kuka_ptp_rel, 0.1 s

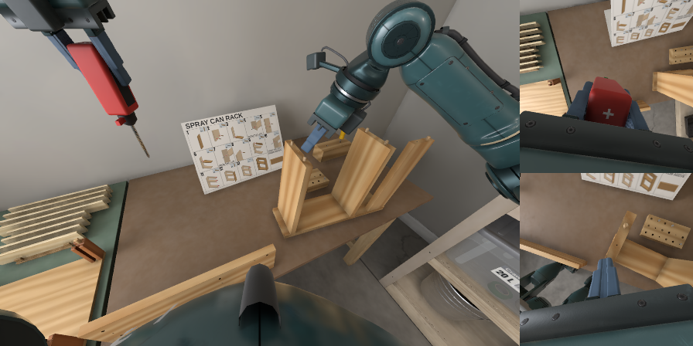R joints 85 39 -56 112 91 -99 18, 435 -107 360, 22 30 -93, 81 -59 0, 0. L joints 140 49 -105 94 -67 101 -136, 447 263 493, 26 0 -96, 1 -100 0, 42. Torso joints 414. Base. Head 0 42. Camera 112 0 569, 74 0 -67, 0 -100 0

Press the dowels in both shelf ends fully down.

R: PTP_REL {A1 -0.01, A2 0.03, A3 0.02, A4 0.05, A5 0.01, A6 0.00, A7 0.02}
R: GRIP(0.2)
L: PTP_REL {A1 0.02, A2 0.01, A3 0.01, A4 0.05, A5 0.01, A6 0.01, A7 0.04}
L: GRIP(31.9)
